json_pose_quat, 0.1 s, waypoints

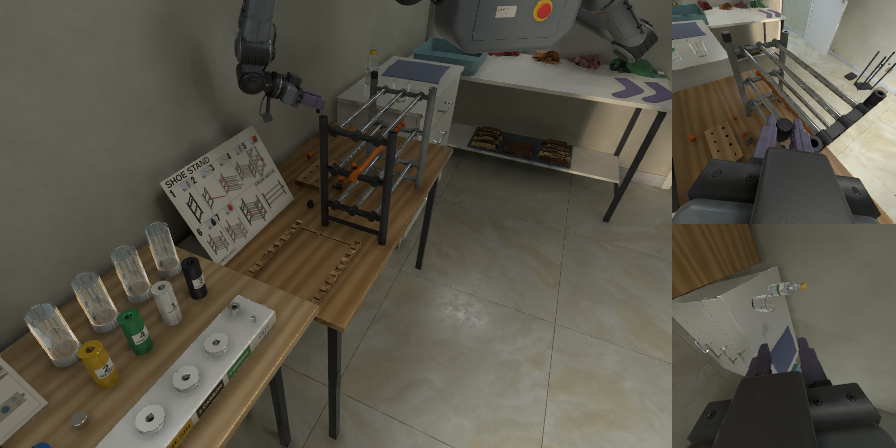R 520 -253 468, 67 55 -50, 37 34 87, 40. L 66 470 417, 21 -86 -46, -98 -21 -7, 23. Base. Camera -1055 631 862, 77 -15 -62, -19 -98 0
{"right": {"position": [0.520, -0.253, 0.468], "rotation": [0.221, 0.360, 0.787, 0.449], "gripper": 0.040}, "left": {"position": [0.066, 0.470, 0.417], "rotation": [0.304, 0.651, -0.552, 0.423], "gripper": 0.023}, "base": [0.000, 0.000, 0.000]}

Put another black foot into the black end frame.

{"right": {"position": [0.520, -0.252, 0.468]}, "left": {"position": [0.023, 0.469, 0.437], "rotation": [0.367, 0.627, -0.512, 0.459], "gripper": 0.000}}
